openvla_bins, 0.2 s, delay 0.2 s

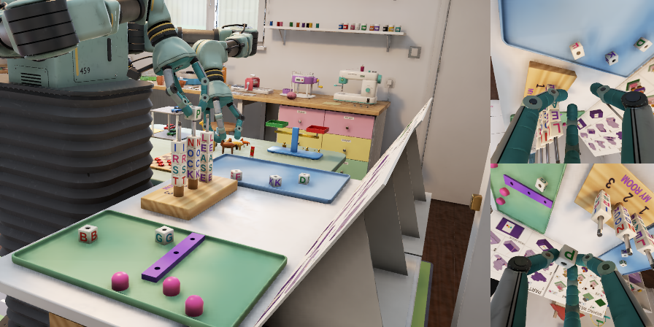R -107 -120 940, 41 91 5, 41 -23 88, 21, tips 0 -31 148, 10 6 148, -10 6 148. L -58 -75 1187, 19 97 -17, 87 -9 48, 33, tips 0 40 146, 14 -9 147, -15 -9 147. Base. Camera 395, 5 -96 -28

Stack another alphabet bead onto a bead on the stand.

131 118 162 128 129 128 10 128 128 128 128 128 128 128 128 128 130 136 134 127 130 127 60 128 128 128 128 128 128 128 128 128 128 128 128
